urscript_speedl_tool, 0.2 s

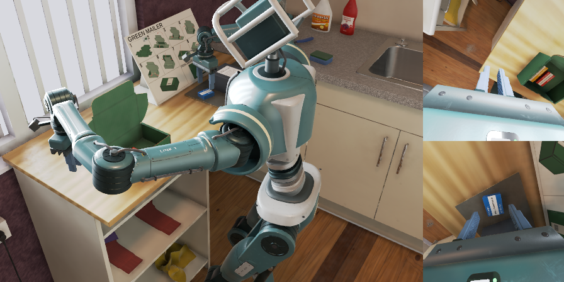R -32 862 1604, 0 100 0, -64 0 77, 65. L -395 772 959, 0 100 0, 28 0 96, 18. Base. Camera 1832, -1 59 81, 100 1 0

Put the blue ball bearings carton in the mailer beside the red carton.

speedl(in_tool([0.000, 0.000, 0.106, 0.00, 0.00, 0.04]), a=5) # right
rq_move(104) # right
speedl(in_tool([0.000, 0.000, 0.000, 0.00, 0.00, 0.00]), a=5) # left
rq_move(212) # left
set_base([0.000, 0.000, 0.00])
